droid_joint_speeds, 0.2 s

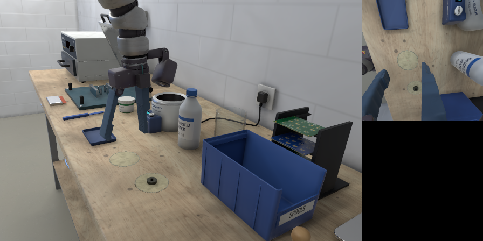R joints -19 17 2 18 -5 17 103, 625 170 89, 8 0 -100, 99 10 8, 100. Torso joints 292. Camera 321 -526 416, 50 79 -37, 85 -52 4

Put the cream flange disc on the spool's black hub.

[0.02, 0.08, -0.02, -0.04, 0.06, 0.01, 0.33, 0.14, 0.000]
